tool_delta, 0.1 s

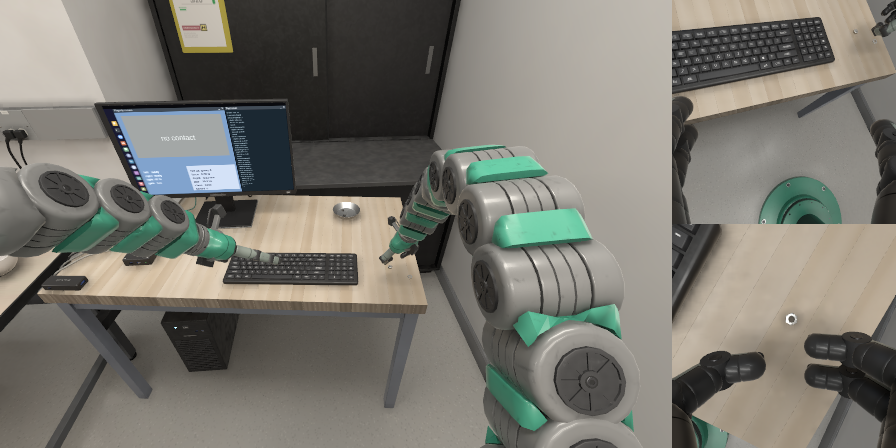R 187 663 703, -10 93 36, 85 -10 51, 25, tips 0 -21 127, 12 21 129, -12 21 129. L -203 479 509, 39 77 51, 91 -22 -36, 126, tips 0 75 145, 12 -74 147, -12 -74 147. Camera 743, 0 60 80, 100 0 0

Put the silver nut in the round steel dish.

R502499525497499502511t500494502i500505501m500505501 L500500500500500500500
